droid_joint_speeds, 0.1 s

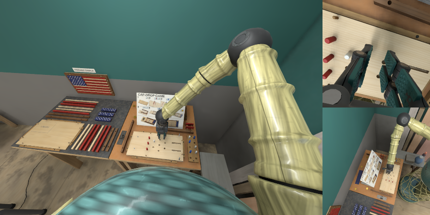R joints 113 1 38 115 -85 -35 97, 547 75 942, 0 1 -100, 6 -100 -1, 26. Torso joints 835. Base. Camera 130 12 1684, 69 11 -72, 16 -99 0

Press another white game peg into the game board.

[0.07, 0.32, -0.22, 0.09, -0.04, 0.09, -0.30, 0.77, -0.007, 0.000, 0.000, 0.00]
